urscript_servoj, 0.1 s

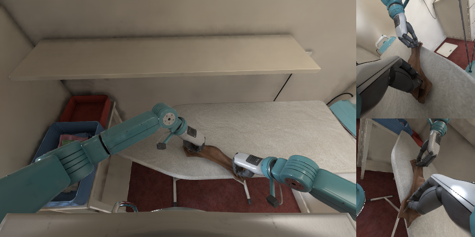R joints -8 58 -34 124 33 -40 7, 287 -224 903, 0 0 -100, 74 68 0, 0, tips 15 34 123, 19 48 125, 6 46 124. L joints 41 10 -65 78 64 -61 -45, 374 -59 908, 0 0 -100, 10 100 0, 0, tips 17 -46 121, 21 -60 126, 4 -53 124. Torso joints 456. Base. Head 0 54. Camera 101 0 1503, 58 0 -81, 0 -100 0
servoj([-0.1369, 1.0178, -0.5955, 2.1570, 0.5797, -0.7032, 0.1259]) # right
rq_move(255) # right
set_thumb([0.015, 0.034, 0.123]) # right
set_index([0.019, 0.048, 0.125]) # right
set_middle([0.006, 0.046, 0.124]) # right
servoj([0.7168, 0.1712, -1.1318, 1.3658, 1.1158, -1.0718, -0.7887]) # left
rq_move(255) # left
set_thumb([0.017, -0.046, 0.121]) # left
set_index([0.021, -0.060, 0.126]) # left
set_middle([0.004, -0.053, 0.124]) # left
set_torso([0.456])
set_base([0.000, 0.000, 0.0000])
set_head([-0.0013, 0.9503])

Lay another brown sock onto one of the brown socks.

servoj([-0.1491, 1.0244, -0.5921, 2.1584, 0.5744, -0.6936, 0.1290]) # right
rq_move(159) # right
set_thumb([0.015, 0.018, 0.124]) # right
set_index([0.022, 0.075, 0.126]) # right
set_middle([0.005, 0.074, 0.126]) # right
servoj([0.7146, 0.1811, -1.1298, 1.3748, 1.1175, -1.0739, -0.7898]) # left
rq_move(162) # left
set_thumb([0.015, -0.018, 0.124]) # left
set_index([0.021, -0.076, 0.126]) # left
set_middle([0.004, -0.072, 0.125]) # left
set_base([0.000, 0.000, 0.0004])
